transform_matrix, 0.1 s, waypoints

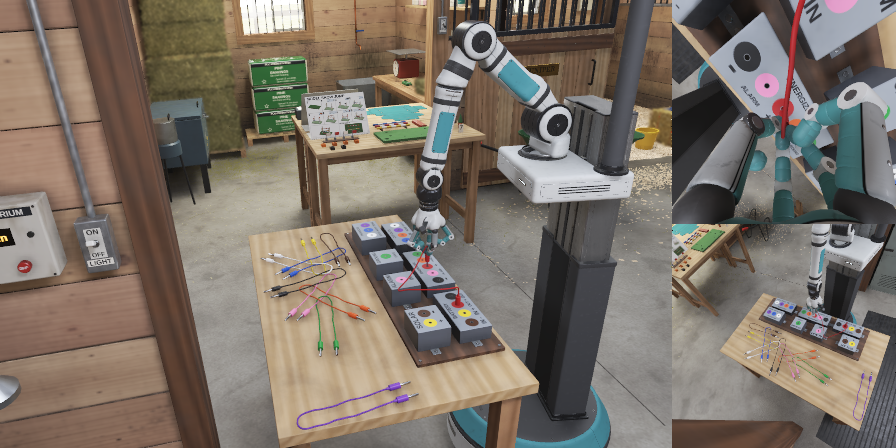R 428 63 105, 0 0 -100, 26 -97 0, 1, tips 0 -12 147, 26 -8 108, 5 5 146, -5 4 145, -26 -9 108. Base. Camera 728 1512 891, 0 -91 -42, -100 3 -5
matrix: 0.966 0.260 0.001 0.428 0.260 -0.966 0.003 0.063 0.002 -0.003 -1.000 0.105; gripper: 0.001; thumb: 0.000 -0.012 0.147; index: 0.026 -0.008 0.108; middle: 0.005 0.005 0.146; ring: -0.005 0.004 0.145; little: -0.026 -0.009 0.108
base: 0.000 0.000 0.000

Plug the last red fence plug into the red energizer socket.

matrix: 0.967 0.255 -0.001 0.428 0.255 -0.967 0.004 0.063 0.000 -0.004 -1.000 0.091; gripper: 0.000; thumb: 0.000 -0.008 0.146; index: 0.026 -0.009 0.108; middle: 0.002 0.004 0.144; ring: -0.003 0.004 0.144; little: -0.026 -0.008 0.109
base: 0.001 0.000 0.000
